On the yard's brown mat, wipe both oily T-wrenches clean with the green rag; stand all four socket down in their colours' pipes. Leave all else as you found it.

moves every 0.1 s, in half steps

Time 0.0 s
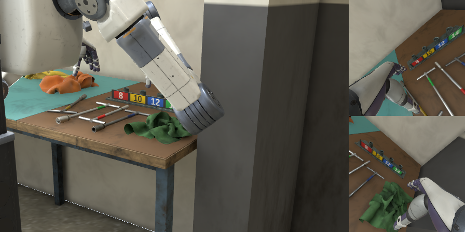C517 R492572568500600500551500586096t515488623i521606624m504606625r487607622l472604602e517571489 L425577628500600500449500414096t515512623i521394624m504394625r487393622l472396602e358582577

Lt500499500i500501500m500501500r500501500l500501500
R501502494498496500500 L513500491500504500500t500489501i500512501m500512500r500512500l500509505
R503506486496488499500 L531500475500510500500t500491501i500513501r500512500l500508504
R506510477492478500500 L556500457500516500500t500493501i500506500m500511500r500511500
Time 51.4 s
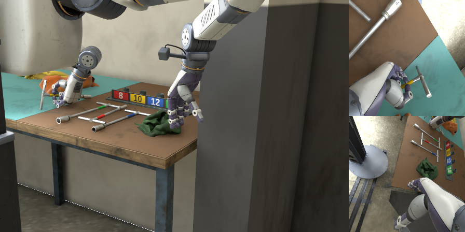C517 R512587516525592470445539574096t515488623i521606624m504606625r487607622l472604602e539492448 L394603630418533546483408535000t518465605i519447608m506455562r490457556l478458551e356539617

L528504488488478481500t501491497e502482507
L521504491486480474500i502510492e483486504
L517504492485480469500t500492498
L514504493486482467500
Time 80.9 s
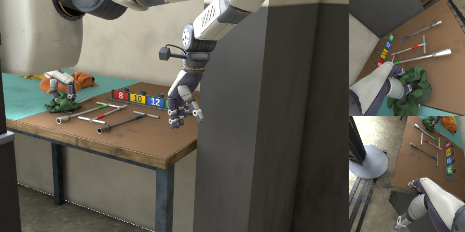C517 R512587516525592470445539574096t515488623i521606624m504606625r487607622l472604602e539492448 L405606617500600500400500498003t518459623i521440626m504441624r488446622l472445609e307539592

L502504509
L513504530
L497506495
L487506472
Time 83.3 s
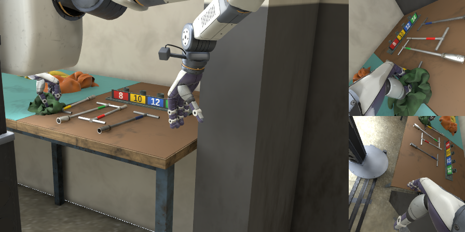C517 R512587516525592470445539574096t515488623i521606624m504606625r487607622l472604602e539492448 L394606615501600500415500447004t516459623i521440626m504441625r487446622l472445609e297529585

L482522506
L462514511
L490508498
L545508476
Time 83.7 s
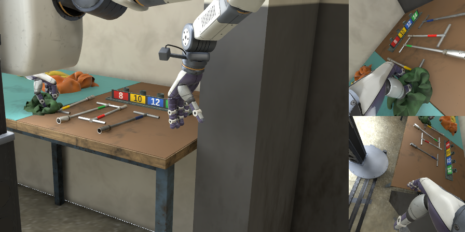C517 R512587516525592470445539574096t515488623i521606624m504606625r487607622l472604602e539492448 L393607616500600500416500446003t517458623i521440626m504440625r487446622l472445609e297526585

L531508485
L465506514m501505498
L472506512
L533506484
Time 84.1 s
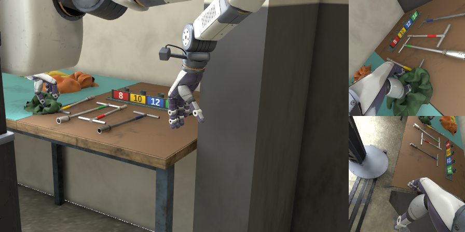C517 R512587516525592470445539574096t515488623i521606624m504606625r487607622l472604602e539492448 L393607616500600500416499446003t517459623i521440626m504440625r487446622l472445609e297527585

L526506488
L463506515
L472506513
L535506484
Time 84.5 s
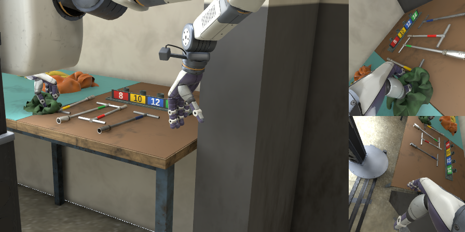C517 R512587516525592470445539574096t515488623i521606624m504606625r487607622l472604602e539492448 L393607616500600500416499446003t517459623i521440626m504440625r487446622l472445609e297527585

L526504486
L465504514
L472506513500500500500
L535506484
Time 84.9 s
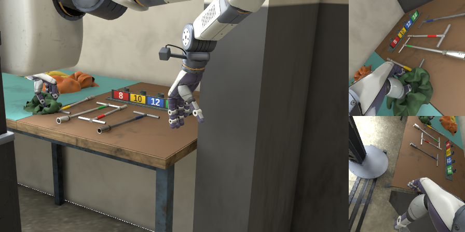C517 R512587516525592470444539574096t515488623i521606624m504606625r487607622l472604602e539492448 L392607616500600500416500446003t517458623i521440626m504440625r487446622l472445609e297527584

L526504486
L465504516
L458496520
L502484499
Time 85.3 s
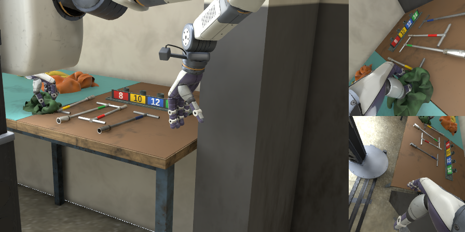C517 R512587516525592470444539574096t515488623i521606624m504606625r487607622l472604602e539492448 L390606617500600500416500446003t517459623i521440626m504440625r487446622l472445609e296525585

L549484477
L572490469
L579500466
L572510469
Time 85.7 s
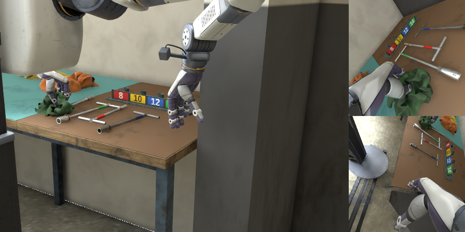C517 R512587516525592470445539573096t515488623i521606624m504606625r487607622l472604602e539492448 L403604611500600499416499446003t517459623i521440626m504440625r487446622l472445609e302541584

L547518479
L516524494
L516522494
L531516485
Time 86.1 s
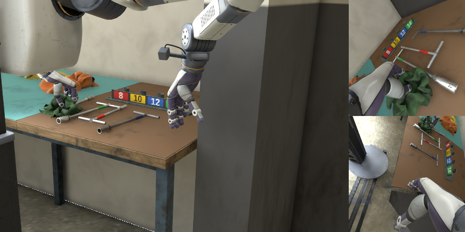C517 R512587515525592470445539574096t515488623i521606624m504606625r487607622l472604602e539492448 L412607607500600500416500446003t517459623i521440626m504440625r487446622l472445609e308551583

L502512499
L448508524
L465506518
L530506487
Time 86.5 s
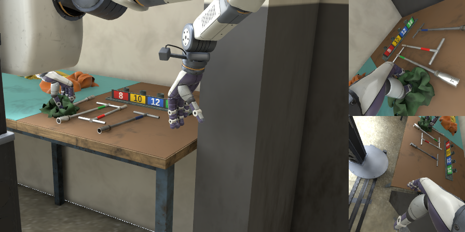C517 R512587516525592470445539574096t515488623i521606624m504606625r487607622l472604602e539492448 L408607609500600500416500446003t517459623i521440626m504440625r487446622l472445609e306548583

L526506488
L465506516
L469504515
L530506487
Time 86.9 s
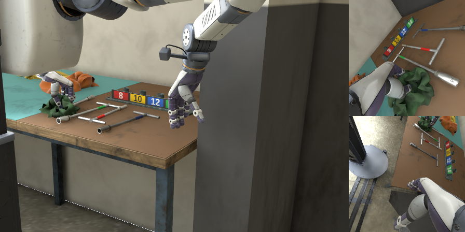C517 R512587516525592470445539574096t515488623i521606624m504606625r487607622l472604602e539492448 L409607609500600500416500446003t517459623i521440626m504440625r487446622l472445609e306548583

L525506490
L465504516
L472504513
L531506485
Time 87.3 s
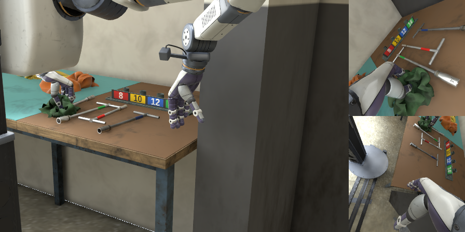C517 R513587516525592470444539574096t515488623i521606624m504606625r487607622l472604602e539492448 L408607609500600500416500446003t517459623i521440626m504440625r487446622l472445609e306548583

L526506488
L465504518
L469504515
L533506486
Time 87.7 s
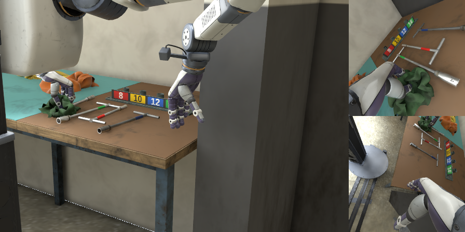C517 R512587516525592470445539574096t515488623i521606624m504606625r487607622l472604602e539492448 L409607609500600500416500446003t517459623i521440626m504440625r487446622l472445609e305548583

L556506475
L532504488
hold
hold
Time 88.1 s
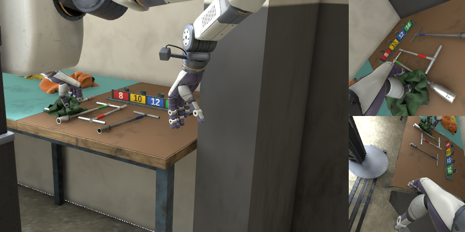C517 R513587516525592470444539574096t515488623i521606624m504606625r487607622l472604602e539492448 L415607606500600500416500446003t517459623i521440626m504440625r487446622l472445609e312556583

L496504499
hold
L503492503
L511472507
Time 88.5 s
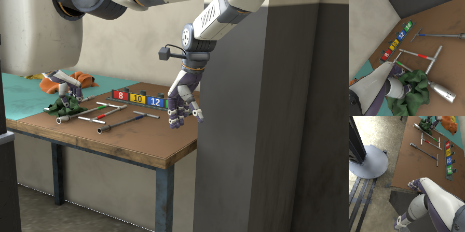C517 R512587516525592470445539574096t515488623i521606624m504606625r487607622l472604602e539492448 L416605606500600499416499446003t517459623i521440626m504440625r487446622l472445609e312556583

L520448511500502500500
L527424515500504500500
L535410517500506500500
L541404517500506500500
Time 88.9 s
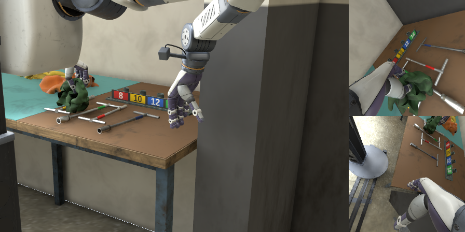C517 R512587516525592470445539573096t515488623i521606624m504606625r487607622l472604602e539492448 L422589610500600500414500449003t517459623i521440626m504440625r487446622l472445609e318556590

L548414504500508500500
L563430481500508500500
L575454457500510500500
L579478440500512500500
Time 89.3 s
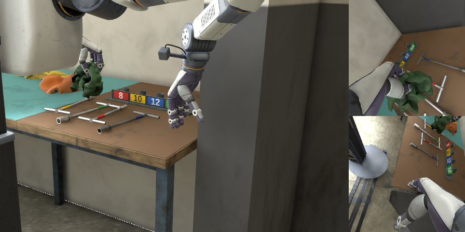C517 R512587516525592470445539573096t515488623i521606624m504606625r487607622l472604602e539492448 L436576604500600500411500455003t517459623i521440626m504440625r487446622l472445609e335559599

L576494429500512500500
L570500421500510500500
L565502415500510500500
L558506411500512500500
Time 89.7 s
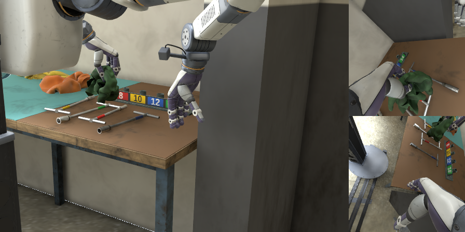C517 R512587516525592470445539573096t515488623i521606624m504606625r487607622l472604602e539492448 L451576587500600500407500462003t517459623i521440626m504440625r487446622l472445609e357566599

L541522413500512498500
L519548418500510498500
L495568429498508500500
L478582441498506500500
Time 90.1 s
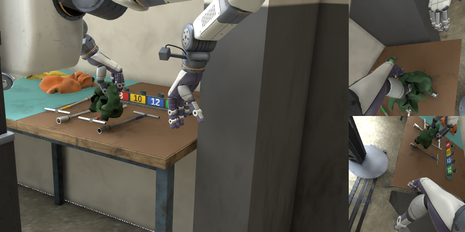C517 R512587516525592470445539574096t515488623i521606624m504606625r487607622l472604602e539492448 L454587570500600500405500469003t518459623i521440626m504440625r487446622l472445609e362573592

L470584455e443520465
L474578464500502500500
L481562477
L490546489500502500500
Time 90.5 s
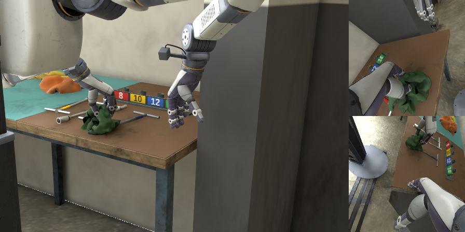C517 R512587516525592470445539574096t515488623i521606624m504606625r487607622l472604602e539492448 L449602563500600500405500470003t518459623i521440626m504440625r487446622l472445609e352577585

L497532497
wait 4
L500508502
L501508502
L500508500
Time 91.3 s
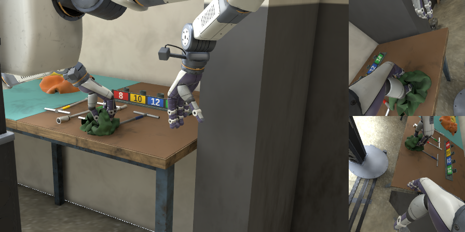C517 R512587516525592470445539574096t515488623i521606624m504606625r487607622l472604602e539492448 L449604563501600500404501471003t518459623i521440626m504440625r487446622l472445609e350577584

L492506490
L494504492
L510506519
L518506527
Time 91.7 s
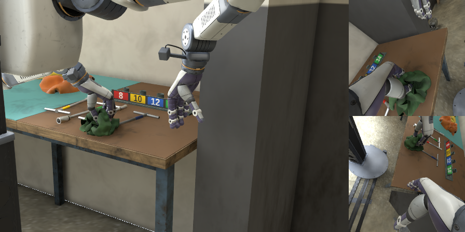C517 R512587516525592470445539574096t515488623i521606624m504606625r487607622l472604602e539492448 L449604563501600500404501471003t518459623i521440626m504440625r487446622l472445609e350577585

L497504497
L485502480
L501504504
L515506522
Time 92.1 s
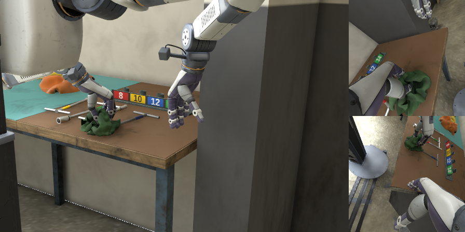C517 R512587516525592470445539574096t515488623i521606624m504606625r487607622l472604602e539492448 L449604563500600500404500471003t518459623i521440626m504440625r487446622l472445609e350577584

L497504497
L485502480
L501504504
L513506522
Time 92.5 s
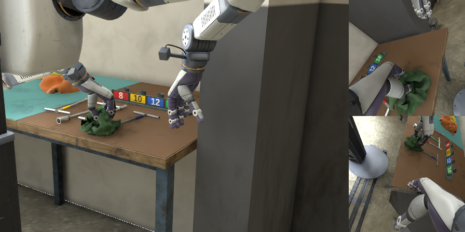C517 R512587516525592470445539574096t515488623i521606624m504606625r487607622l472604602e539492448 L449604564500600500404500471003t518459623i521440626m504440625r487446622l472445609e350578584

L497504497
L486502482
L509506515
L535508556
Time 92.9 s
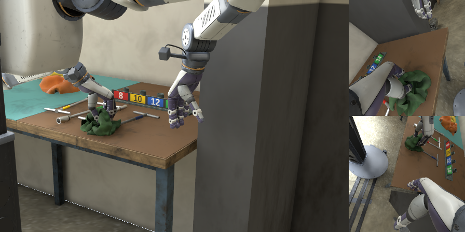C517 R512587516525592470445539574096t515488623i521606624m504606625r487607622l472604602e539492448 L450604564501600500404501471003t518459623i521440626m504440625r487446622l472445609e350578584

L551510577
L540508562
L509498515
L491496487
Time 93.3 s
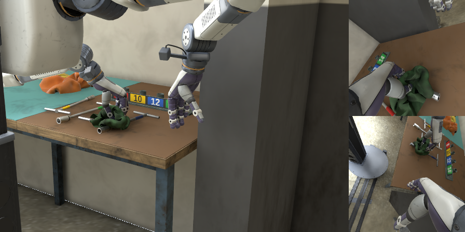C517 R512587516525592470444539573096t515488623i521606624m504606625r487607622l472604602e539492448 L457605575500600500404500471003t518459623i521440626m504440625r487446622l472445609e355576588

L503502505
L513506520
L499502498
L488502482
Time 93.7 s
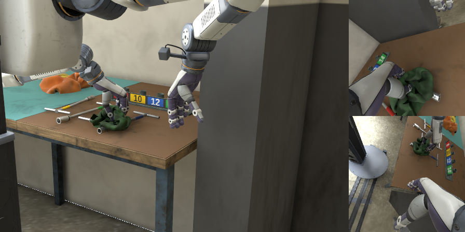C517 R512587516525592470445539574096t515488623i521606624m504606625r487607622l472604602e539492448 L458605576500600500404500471003t518459623i521440626m504440625r487446622l472445609e355576588

L501506502
L510506517
L497502497
L488502482
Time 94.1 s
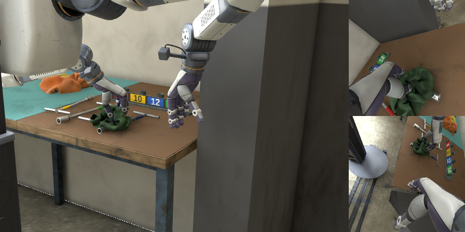C517 R512587516525592470445539574096t515488623i521606624m504606625r487607622l472604602e539492448 L457605575500600500404500471003t518459623i521440626m504440625r487446622l472445609e355576588

L501506504
L524508537
L543508565
L552508579
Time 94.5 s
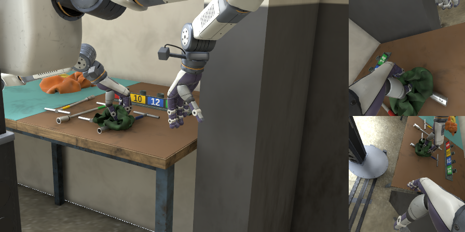C517 R512587516525592470445539574096t515488623i521606624m504606625r487607622l472604602e539492448 L460605579500600500404500471003t518459623i521440626m504441625r487446622l472445609e358575590

L554506586
L555506584
L553506582
L539504559
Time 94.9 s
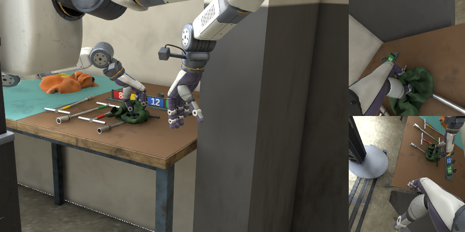C517 R512587516525592470445539574096t515488623i521606624m504606625r487607622l472604602e539492448 L472606597500600500404500471003t518459623i521440626m504441625r487446622l472445609e368571596

L500504500
L464502447
L446502427
L446502422
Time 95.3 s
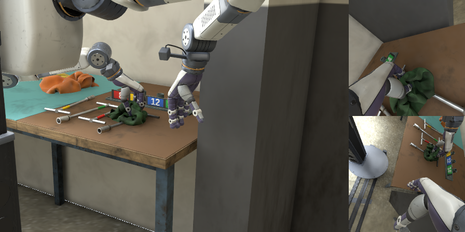C517 R512587516525592470445539574096t515488623i521606624m504606625r487607622l472604602e539492448 L469606593500600500404500471003t518459623i521440626m504441625r487446622l472445609e364572594

L449504425
L451502426500500502500
L449502425
L462502447
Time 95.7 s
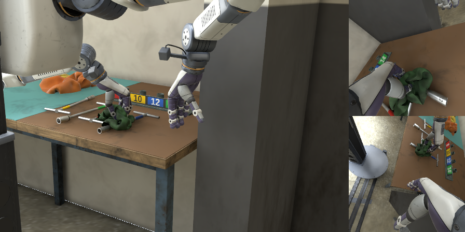C517 R512587516525592470445539574096t515488623i521606624m504606625r487607622l472604602e539492448 L458605577500600500405501470003t518459623i521440626m504440625r487446622l472445609e356576587

L503508505
L539510559
L553508582
L555508584
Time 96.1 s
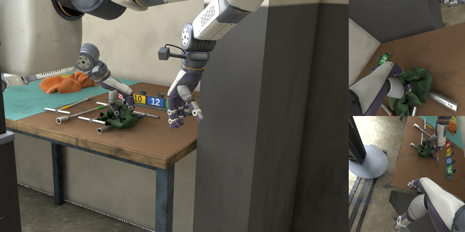C517 R512587516525592470445539574096t515488623i521606624m504606625r487607622l472604602e539492448 L462606582500600500404500471003t518459623i521440626m504441625r487446622l472445609e360575590

L552506581
L549506576m500505498
L545506567
L526504542
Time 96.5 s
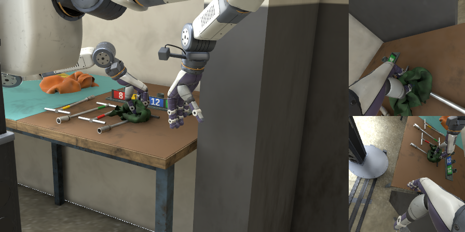C517 R512587516525592470445539574096t515488623i521606624m504606625r487607622l472604602e539492448 L474606600500600500404500471003t518459623i521440626m504441625r487446622l472445609e369571595

L492504492
L478502472
L501504504
L516506525
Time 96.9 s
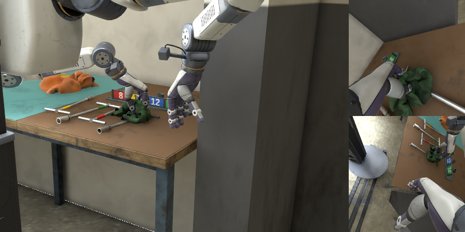C517 R512587516525592470445539574096t515488623i521606624m504606625r487607622l472604602e539492448 L474606600500600500404500471003t518459623i521440626m504441625r487446622l472445609e369571595

L497504495
L484504475
L501506504
L520506534
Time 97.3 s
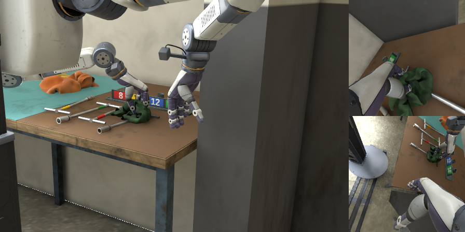C517 R512587516525592470445539574096t515488623i521606624m504606625r487607622l472604602e539492448 L474606600500600500404500471003t518459623i521440626m504441625r487446622l472445609e369571595

L519506530
hold
hold
hold
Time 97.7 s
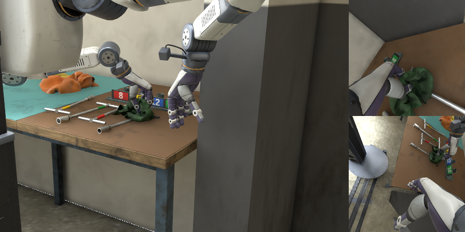C517 R512587516525592470445539574096t515488623i521606624m504606625r487607622l472604602e539492448 L476606604500600500404500471003t518459623i521440626m504441625r488447622l472445609e371570596

hold
hold
L496496509500494502500
L491486520500486500500
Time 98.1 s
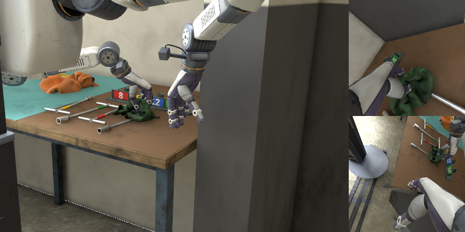C517 R512587516525592470445539574096t515488623i521606624m504606625r487607622l472604602e539492448 L476606604500600500405500470003t518459623i521440626m504441625r488447622l472445609e371570596

L487488536500482500500
L479498550500482500500
L483510541500488500500
L491522518
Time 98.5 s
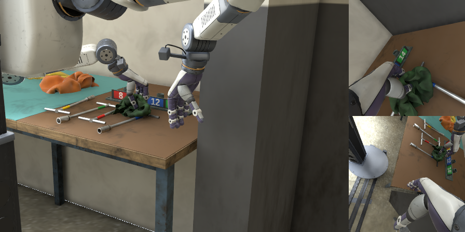C517 R512587516525592470445539574096t515488623i521606624m504606625r487607622l472604602e539492448 L473605613500600500409500458003t517459623i521440626m504441625r487446622l472445609e369570597

L484520513502498500500
L468514519
L496512501500500502500
L543510470
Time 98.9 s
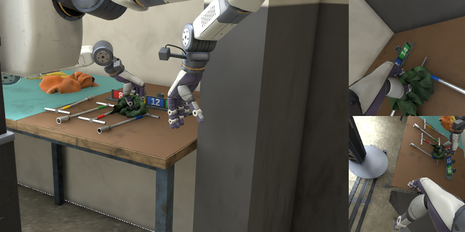C517 R512587516525592470445539574096t515488623i521606624m504606625r487607622l472604602e539492448 L470606615500600501410501457003t517458623i521440626m504440625r487446622l472445609e367570597

L526508478
L469508517
L471508515
L526508478
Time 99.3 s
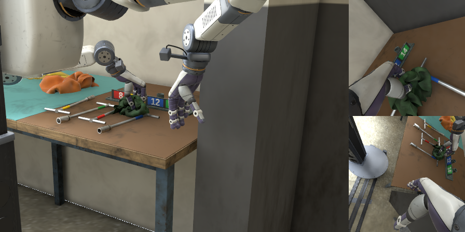C517 R512587516525592470444539574096t515488623i521606624m504606625r487607622l472604602e539492448 L471606615500600501410500457003t517458623i521440626m504440625r487446622l472445609e367570596

L523506481
L471506517
L476506514
L529506476
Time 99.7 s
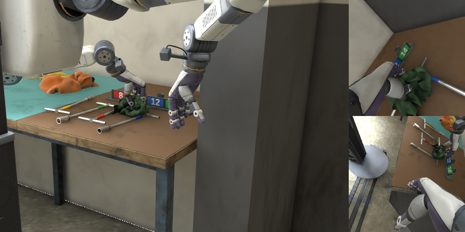C517 R513587516525592470444539574096t515488623i521606624m504606625r487607622l472604602e539492448 L471606615500600501410500457003t517458623i521440626m504440625r487446622l472445609e367570596

L523506481
L468506519
L476506514
L529506476
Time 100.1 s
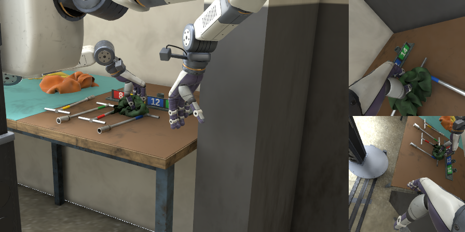C517 R512587516525592470444539574096t515488623i521606624m504606625r487607622l472604602e539492448 L471606615500600501410500457003t517458623i521440626m504440625r487446622l472445609e367570596

L523506481
L468506519
L461496523
L501484496
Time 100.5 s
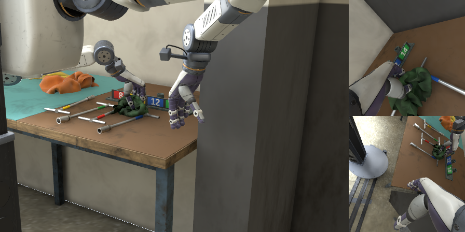C517 R513587516525592470444539574096t515488623i521606624m504606625r487607622l472604602e539492448 L470606615500600500410500457003t517459623i521440626m504440625r487446622l472445609e366570596

L543484470
L567490455
L572502450
L567510455
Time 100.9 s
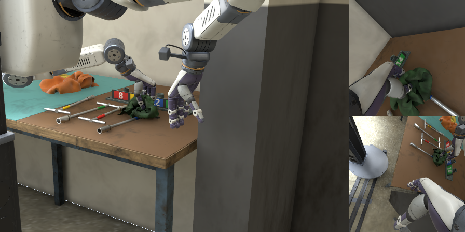C517 R513587516525592470445539574096t515488623i521606624m504606625r487607622l472604602e539492448 L481604607499600500409499457003t517459623i521440626m504440625r487446622l472445609e378571594

L540518471
L513522489
L513512491
L528506480
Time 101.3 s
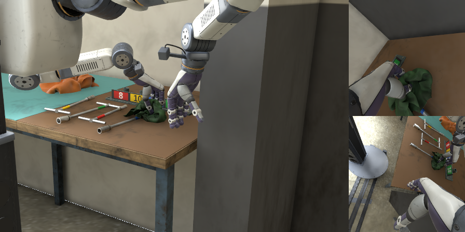C517 R512587516525592470445539574096t515488623i521606624m504606625r487607622l472604602e539492448 L488606603500600500409500457003t517459623i521440626m504440625r487446622l472445609e384572591

L502506499
L455506530
L468506521
L525506482
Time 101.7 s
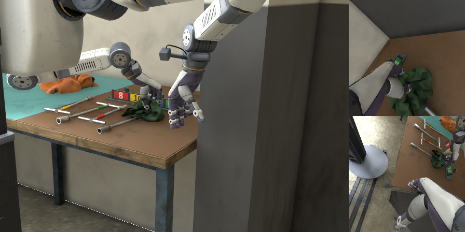C517 R512587516525592470445539574096t515488623i521606624m504606625r487607622l472604602e539492448 L485606605500600500410500457003t517459623i521440626m504440625r487446622l472445609e381572591

L522506485
L470506521
L475506518
L525506482
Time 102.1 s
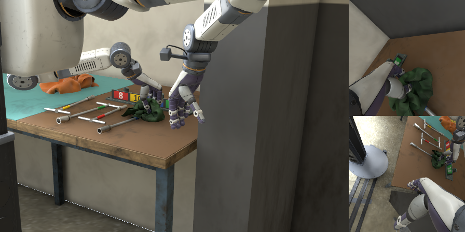C517 R513587516525592470444539574096t515488623i521606624m504606625r487607622l472604602e539492448 L485606605500600500410500457003t517459623i521440626m504440625r487446622l472445609e381573591

L520506485
L470504521
L475504518
L528506480
